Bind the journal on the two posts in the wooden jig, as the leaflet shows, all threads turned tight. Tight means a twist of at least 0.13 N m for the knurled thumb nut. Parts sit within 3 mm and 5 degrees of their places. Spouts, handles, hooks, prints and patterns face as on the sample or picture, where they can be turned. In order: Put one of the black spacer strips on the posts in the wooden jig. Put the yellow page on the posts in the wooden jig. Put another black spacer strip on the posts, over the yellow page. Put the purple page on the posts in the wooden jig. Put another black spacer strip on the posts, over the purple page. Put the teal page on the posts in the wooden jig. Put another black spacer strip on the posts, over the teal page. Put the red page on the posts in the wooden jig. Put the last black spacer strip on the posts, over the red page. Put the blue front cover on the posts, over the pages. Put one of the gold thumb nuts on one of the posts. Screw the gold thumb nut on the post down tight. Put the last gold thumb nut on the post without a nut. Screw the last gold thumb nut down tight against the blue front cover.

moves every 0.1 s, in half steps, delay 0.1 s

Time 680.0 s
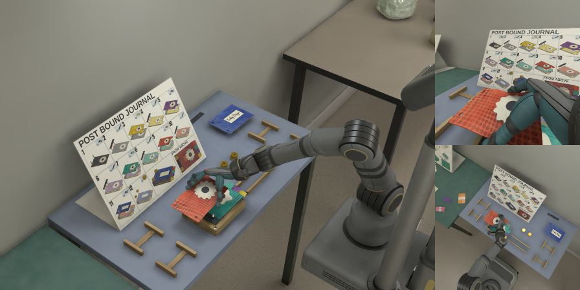C540 R503799543452571449421491561081t512483600i518589604m503593603e596722516

R559520536t501501500
R533518521
hold
hold
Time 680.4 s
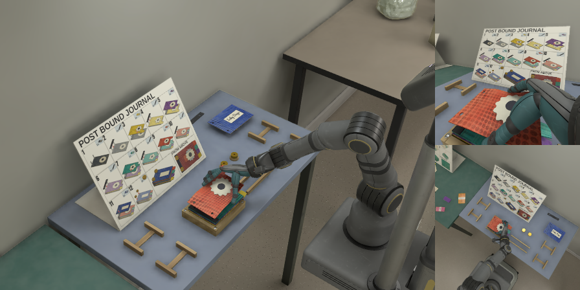C540 R513802549452571449421490561081t513483600i518589604m503593603e600720520

hold
Rt499501500
hold
R500502502496500500500
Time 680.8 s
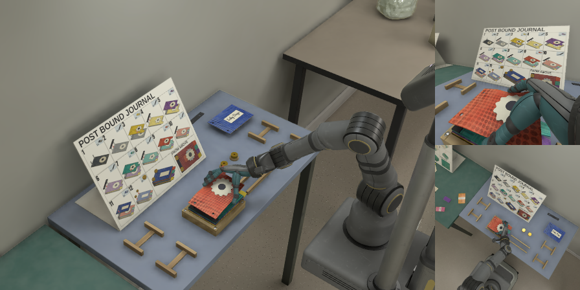C540 R513802549452571449421490561081t513483600i518589604m503593603e600720520

R500504502492500498500
R500506504492500498500
R500506502
R500508502496500500500
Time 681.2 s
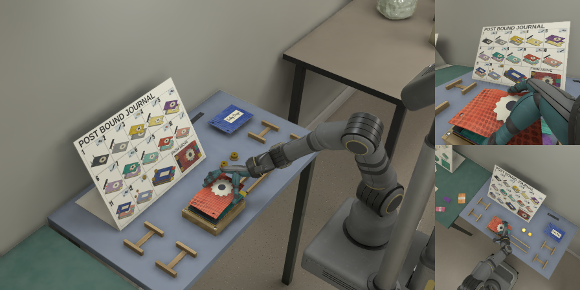C540 R513803549452570446421493561081t512484600i518589604m503593603e598720520

R500510502
R498512502496500502500
R498512502
R500512504496500504500t501500501
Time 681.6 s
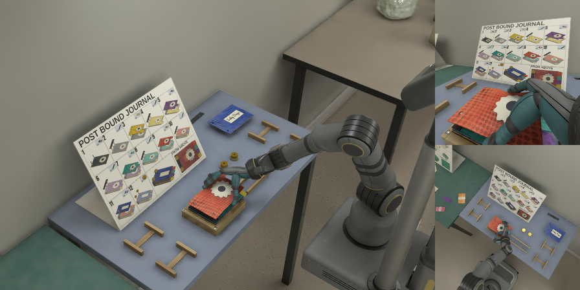C540 R513804549452569445421494561081t512484600i518589604m503593603e596721520

R502510504496500504500
R504510502
R504508500498500502500t500501500
R502506500498500502500
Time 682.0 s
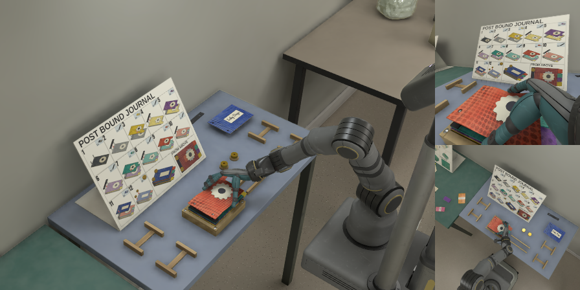C540 R513806549451566444421494562081t513483600i518589604m503593603e593723519

R500504502
hold
hold
hold
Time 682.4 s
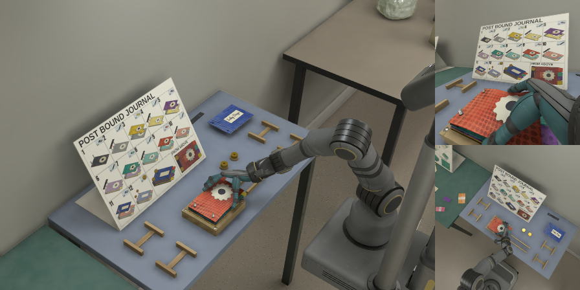C540 R513807549450566443421493562081t513483600i518589604m503593603e592724519

Rm500499500
Rm500500501
Rt500499499i500501499m500501499
Rt500498499i500502499m500502499
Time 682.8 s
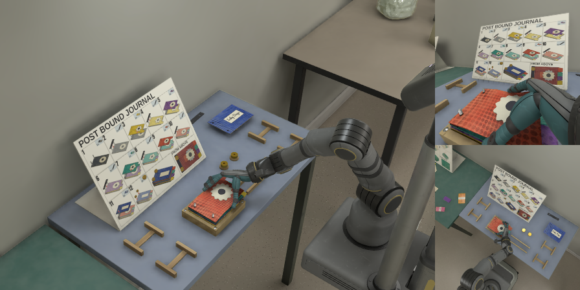C540 R513807549450566443421493562081t513483600i518589604m503593604e592724519

Rt500497498i500504498m500503498
Rt499497498i500504498m500503498
Rt501494496i500511493m500507495
Rt498497498
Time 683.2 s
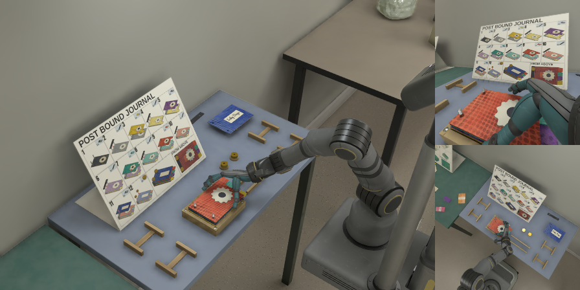C540 R513807549450566443421493562081t513480598i518592603m503596602e592724519

Rt500498498
hold
R500494500t501500500
R500484500
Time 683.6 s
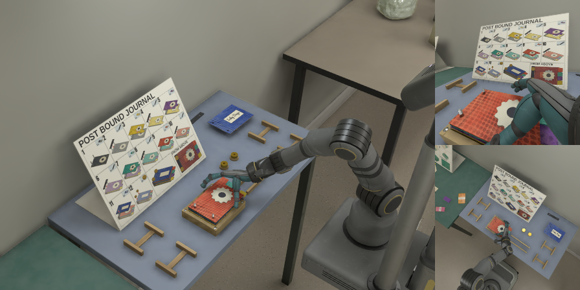C540 R513807549450566443421493562081t512477596i518601596m503602598e592724519

R500474502
R500466502
R500470502
hold
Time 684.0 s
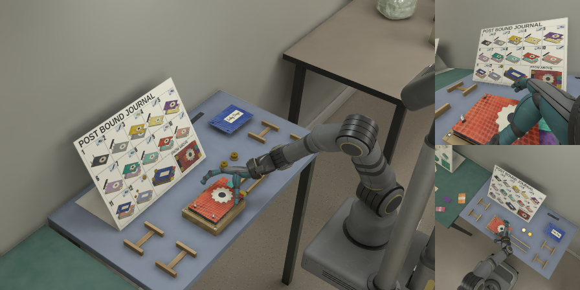C540 R513803549450566443421493562081t513477596i518602596m503602597e595721520

R500492502
hold
hold
hold
Ri500499501m500499501
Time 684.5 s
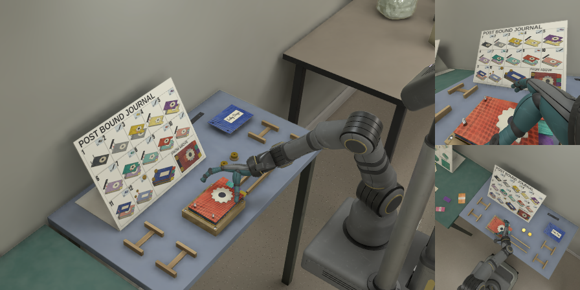C540 R513801549450566443421493562081t513477596i518602596m503602597e598720521

Rt500503502i499496503m500490503
Rt500507505i497492506m500454495
Rt502510506i496490506m501441477
Rt501510505i496490504m502451464
Rt501507503m502477469
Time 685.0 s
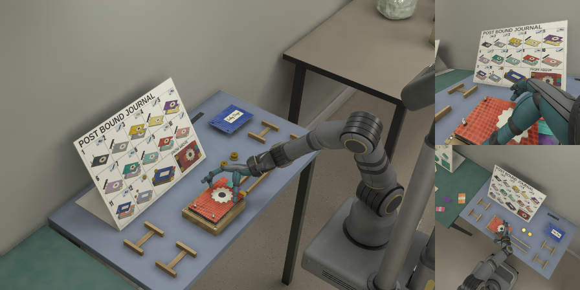C540 R513801549450566443421493562081t513483600i515595601m503560594e598720521

Rt499504502i499497501
hold
Rt499500500m500499498
hold
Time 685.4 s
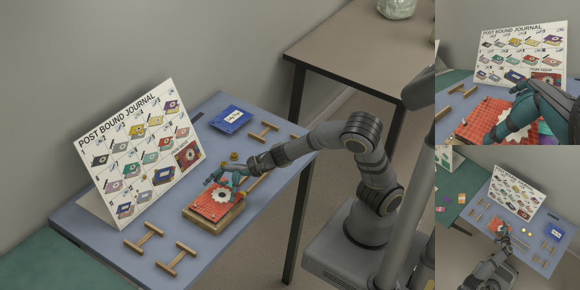C540 R513801549450566443421493562061t514489603i513589604m505537564e598720521

hold
B505494500
B513482500
B522470500
B528461500
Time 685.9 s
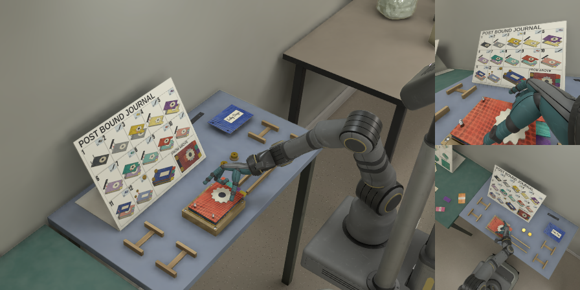C540 R513801552450566444421493561061t513489603i513589604m505536562e598720525

B531457500
B531457501
B526464501
B519474500
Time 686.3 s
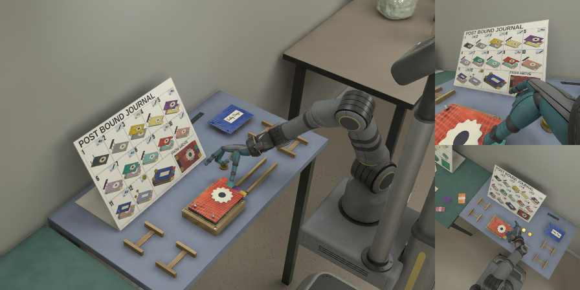C540 R514801575450566443421493562061t513489603i513589604m505536562e598720547

B509488500
hold
hold
hold
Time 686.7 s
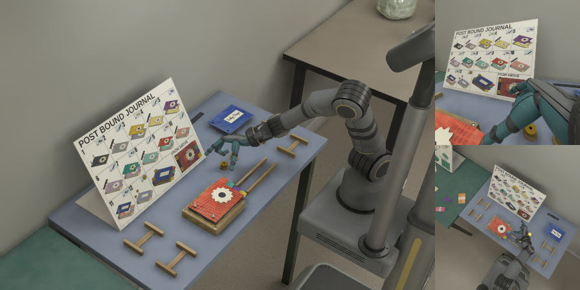C540 R514801583450565443421494561061t513489603i513589604m505536562e598720555

hold
hold
hold
hold
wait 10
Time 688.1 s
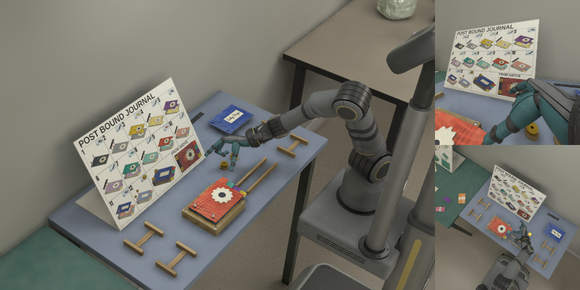C540 R514801583450566443421493561061t513489603i513589604m505536562e598720555

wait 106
R507498518t500509500i500490499
R513498534504500498500t500513496i500484491
R516496557508500494500t500515490i500484488
R516494571514500488500t500513487i500489488
R511494586517498483500t500511490i501490494
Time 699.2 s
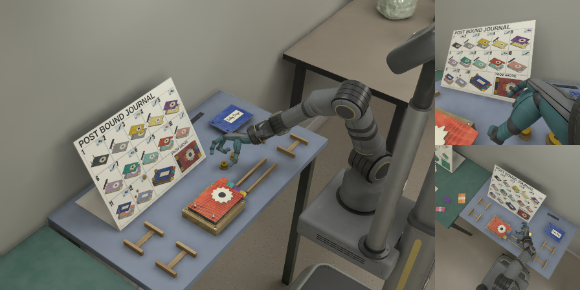C540 R515801587451567445421493561039t513502600i513572597m505536562e598720556

R507494592519498483500t500511495i501490498
R499494594519498481500t501510498
R495496592521500481500t500505499i500495500e452526506
R489496590521500481500t500502500i500496500e448532508
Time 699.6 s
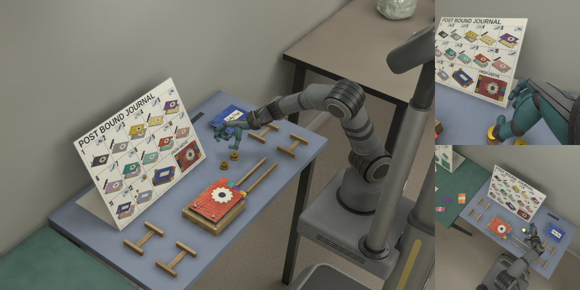C540 R517800603459578452420494560020t513516591i514561591m505536562e594722559

R485498591523500481500e446536512
R479498589523498481500t500501500e447540518
R477500587523498481500t501503500
R473502585523500481500t501500500i500499500
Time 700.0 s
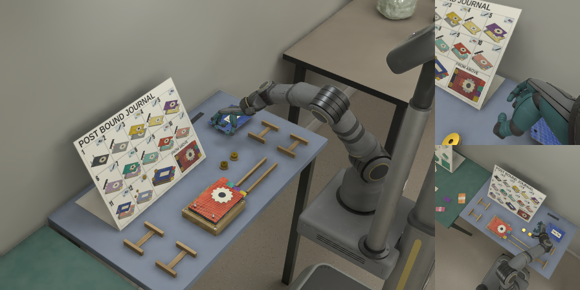C540 R514800619469588463419496558016t513518591i514557591m505536562e584728560

R469504585523500481500t500501500i500498500m500500499
R465506583523500481500i500500501m500501500
R461508583523498481500t500502500i500499500m500500499
R457512579523498481500t500502500i500501500m500500501e455566544
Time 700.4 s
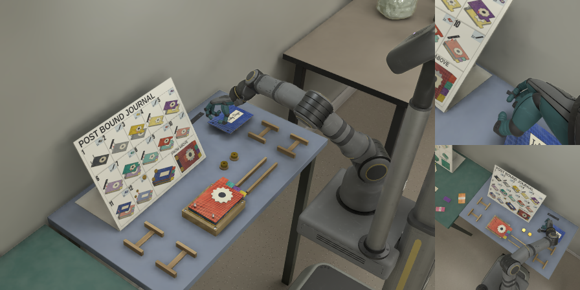C540 R510801633479594474418497557014t514519591i514556591m505536562e575737566

R455516578521498481500e460572549
R450524574521500483500e466576553
R450532572522500485500e474578559
R454544560520500485500
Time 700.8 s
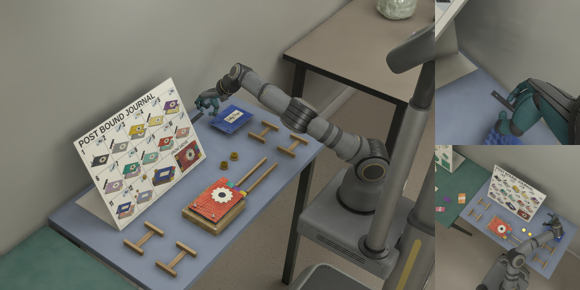C540 R502803647491599487417499556013t514521591i514557592m505537562e568749575

R461550545518500487500
R473548529
R483540517
R492524508
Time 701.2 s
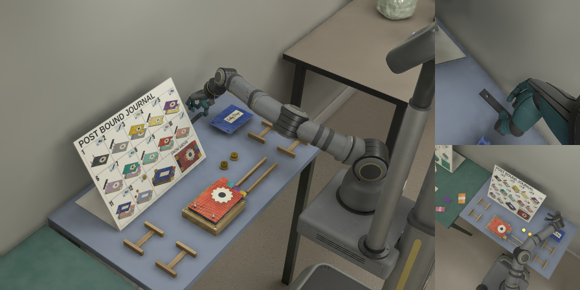C540 R494812657500600499417501556013t514521591i514557592m505537563e565761584

hold
hold
hold
hold
hold
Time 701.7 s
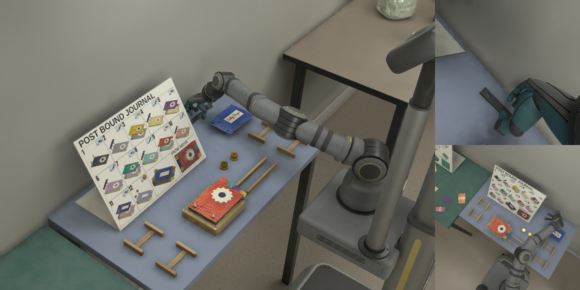C540 R493815658500600500417500556013t514521591i514557592m505537563e565764585

R502500500
R502498498
hold
R502498500
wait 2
R498500502
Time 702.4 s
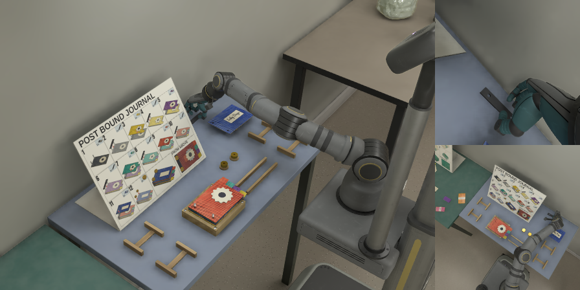C540 R493815658500600500417500556013t514521591i514557592m505537563e565763585

R494504504500498500500
R494512504
R498520504
R500520502
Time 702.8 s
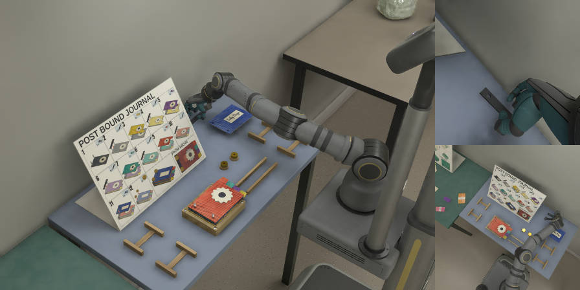C540 R493817659500600500417500555013t514521591i514557592m505537563e565764586

R500516500
R500510500
hold
hold
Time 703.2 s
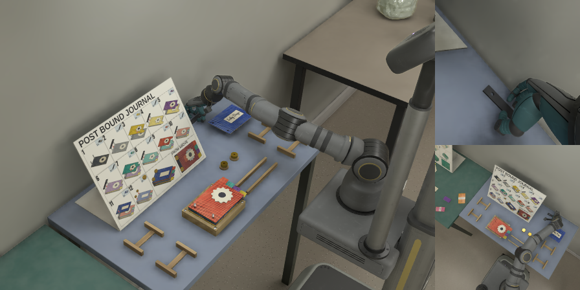C540 R492819659500600500417500555013t514521591i514557592m505537563e565766586

Rt500503500i500497500
Rt501505500i501495500
hold
R502500500i500495500
Rt500502500i500495500
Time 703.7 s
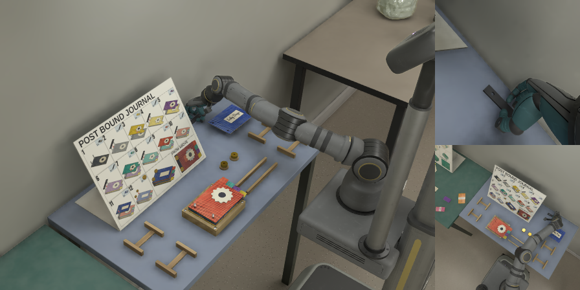C540 R492820659500600500417500555007t515525591i515553592m505537563e565766586

Rt499500500i500499500
Rt500500499i501498499m500500499
Rt500503498i501496498m500500497
R500500502t501505497i501495497
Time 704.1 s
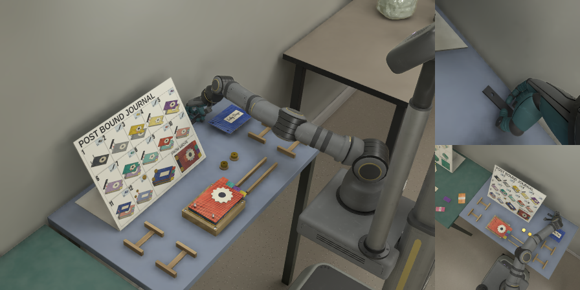C540 R493820659500600500417500555006t514525591i515551592m505537563e565765586

Rm500500497
Rt501507497i501493497m500500497
hold
Rm500500497
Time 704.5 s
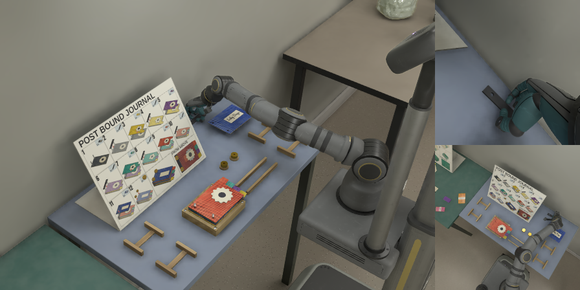C540 R493820659500600500417500555006t515525590i515551591m505537559e565766586

R502492500
R504486498
R504486498m500500498
R502490500
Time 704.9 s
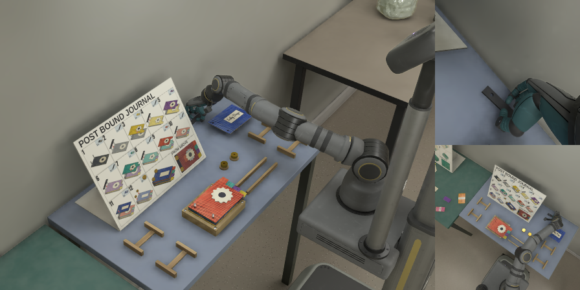C540 R493819659500600500417500555006t515525591i515551592m505537556e565765586

hold
Rm500501498
hold
R500496500
R502478498t501506498i501494497
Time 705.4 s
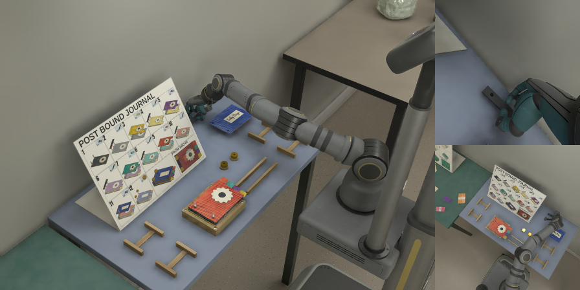C540 R493818659500600500417500555006t515525591i515551592m505537553e565764586

R506458492
R521444469500490500500t501505498
R536440441500478500500i500495498e504430434
R547448412500468500500
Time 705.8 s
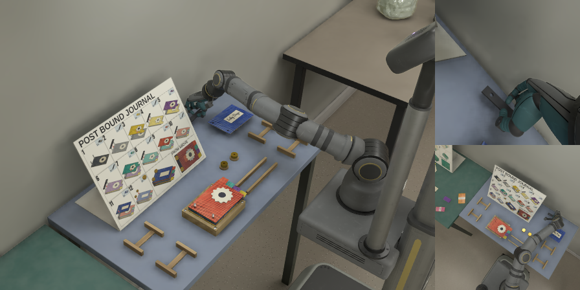C540 R493813658500600500416500555007t515525591i515550592m505538553e566760583

R551458398500462500500
R548470390498460498500
R544478386498458498500e540428431
R540484385498458498500e542438439
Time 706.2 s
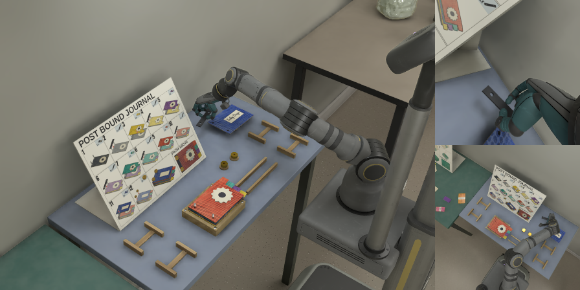C540 R502804641499600500407499535007t515525591i515550592m505538553e569745569

R536486385498456498500e546444444
R530488387498456498500e548450454
R526490387498456500500e549456460
R522492385498456500500e547460464
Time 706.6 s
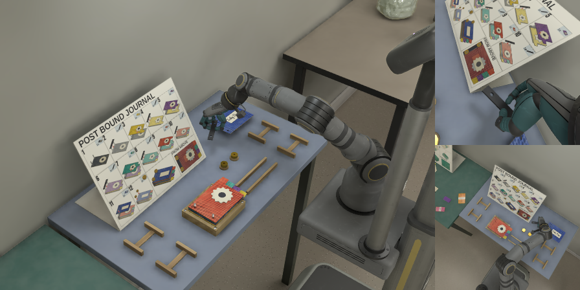C540 R509802620500600500401500510007t515525591i515550592m505538553e578735558

R516492385498456498500
R512494386498456498500
R508496386498456498500
R504498386498456500500
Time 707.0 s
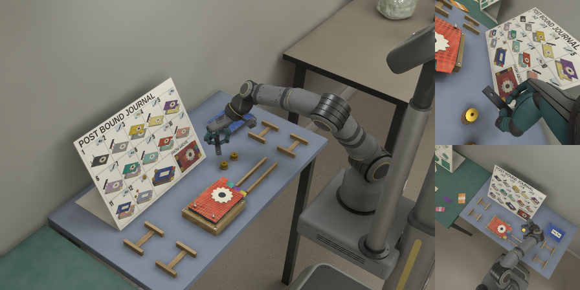C540 R512800600500600499401500484007t515525591i515550592m505538553e586728552

R500498386498456500500e525488479
R496498386498456498500e517496477
R490498384498456498500e509500478
R486500382498456498500e503504480
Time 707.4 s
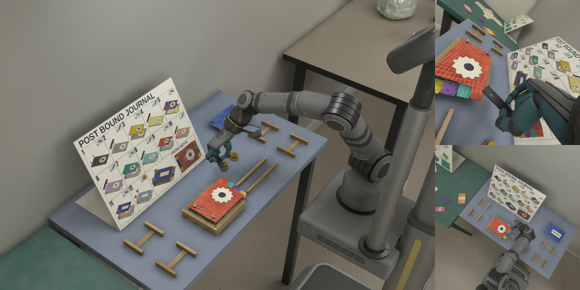C540 R513800579501600499409500458007t515525591i515550592m505538553e592725549

R482502383498458500500e497508478
R476504381498458500500e489516476
R472506383498460500500e481522475
R466508385498462498500e475528473
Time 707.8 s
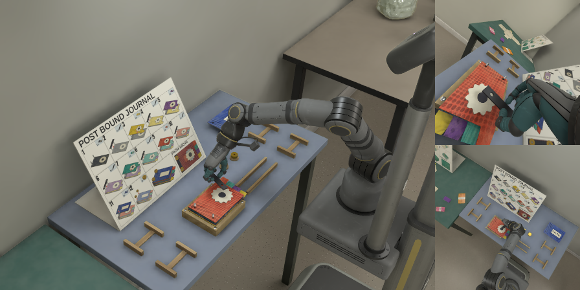C540 R510800558502600498423501436007t515525591i515550592m505538553e592726545

R464510395498468500500e471532475
R469514415498480500500e475530477
R476514439498490500500
R485510466
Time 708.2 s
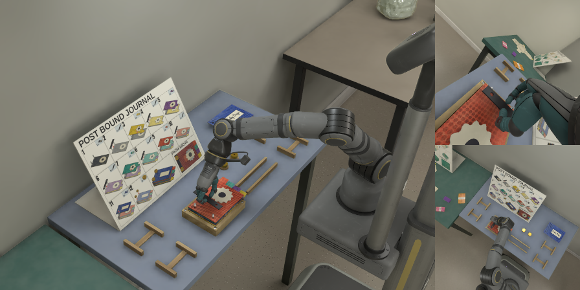C540 R504802539503600499438501422007t515525591i515550592m505538553e587731540

hold
hold
hold
hold
hold
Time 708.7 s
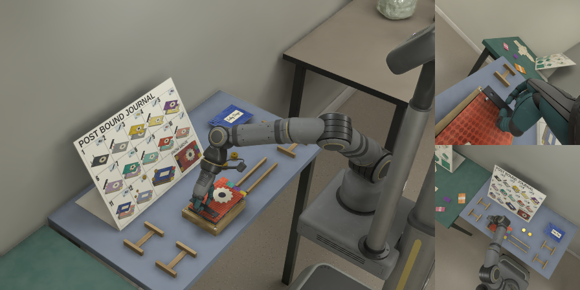C540 R502804534503600498439500421007t515525591i515550592m505538553e586733539

Rt499505497
R500500504
hold
hold
hold
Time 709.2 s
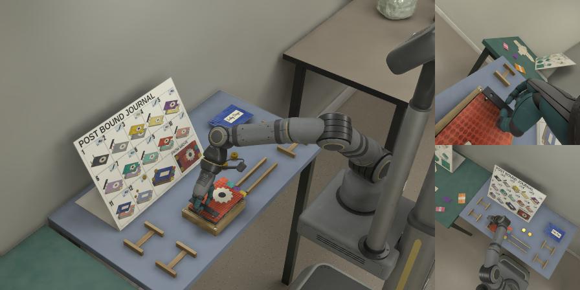C540 R502804535503600498439500421006t514525590i515551592m505538553e586733539

R502500502500498500500
R502504502500496500500
R502506502
R500506502
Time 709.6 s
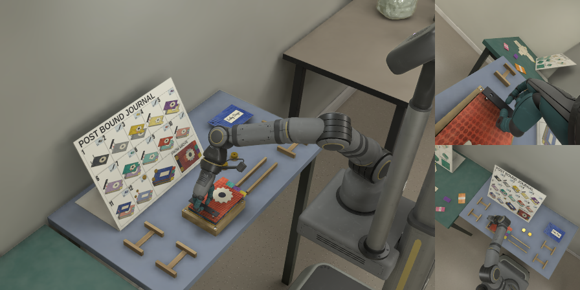C540 R502804535503600498439500421006t514525590i515551592m505538553e586733539

R500506502
R500506502
R500508502
R500508502
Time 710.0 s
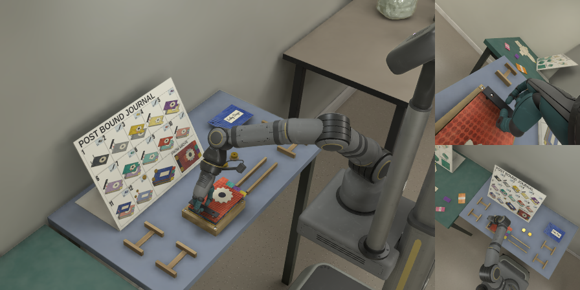C540 R502805535503600498440500420006t514525590i515551592m505538553e585734539

hold
hold
Rt500504499i501494497
hold
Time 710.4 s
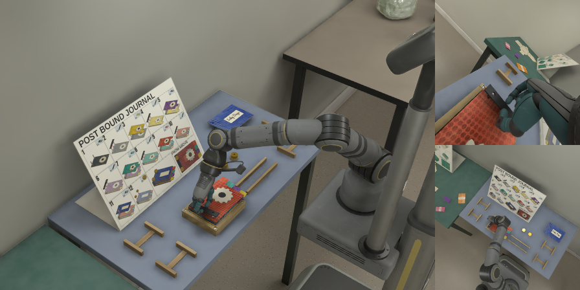C540 R502807535503600498440500420006t514525590i515551592m505538553e585734539

hold
R500498500500504500500
R500498500500508502500
R502498500502506506500t501506497i501495497
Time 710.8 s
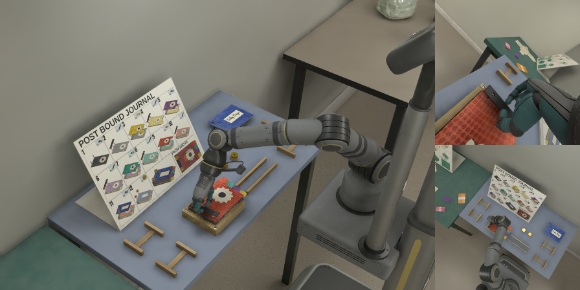C540 R502807535503600498440500420007t514524591i515550592m505538553e585734539

R502500500504504510500
R502500500508500512500
R502500500510500514500
hold
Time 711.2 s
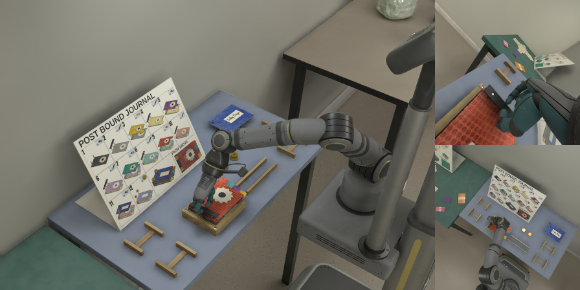C540 R502807535498600500437499422007t514525591i515550592m505538553e587732538

R502500502504500506500
R500500502
hold
hold
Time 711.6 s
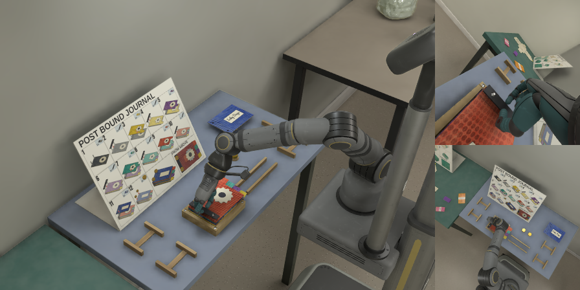C540 R502807535494600504438499422007t515525591i515550592m505538553e589731538

R500502502502500502500
R500506502504498504500
R500508502
R500506502502500504500
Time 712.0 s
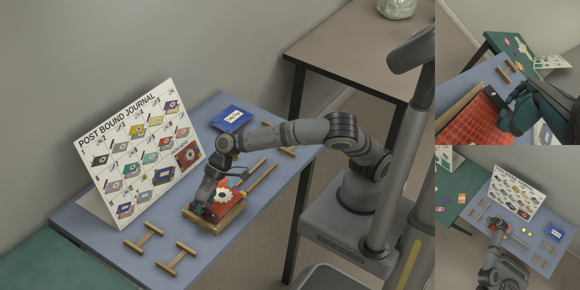C540 R502808535493600505438500422007t515525591i515550592m505538553e589731537

hold
hold
hold
Rt500504498i501496498
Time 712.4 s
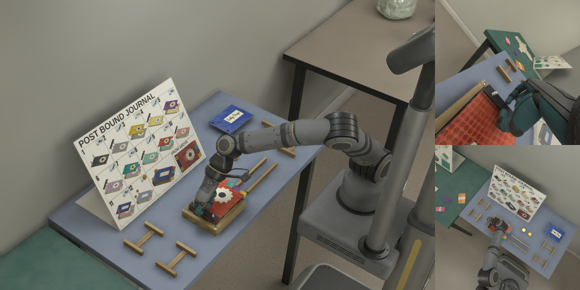C540 R502808535491599506438499422007t515525591i515550592m505538553e590731537

Rt500501499i500499499
Rt500499500i500501500
Rt500498500
Rt500497500i500502500
